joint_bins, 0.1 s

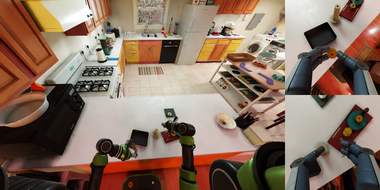R joints 12 -16 128 36 -80 111, 453 -228 1062, 28 -9 -96, -56 -82 -9, 40, tips 0 -29 145, 12 28 147, -12 28 147. L joints -10 -26 135 54 -106 54, 322 50 1078, 36 -45 -82, -76 -65 2, 15, tips 0 18 145, 12 -14 145, -12 -15 146. Torso joints 800. Base. Camera 127 10 1808, 69 -5 -72, -6 -100 1

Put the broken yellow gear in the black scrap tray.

133 133 125 126 125 140 80 128 128 128 128 128 128 128 128 128 128 128 128 128 128 128 0 128 128 128 128 128 128 128 128 128 128 128 128 128
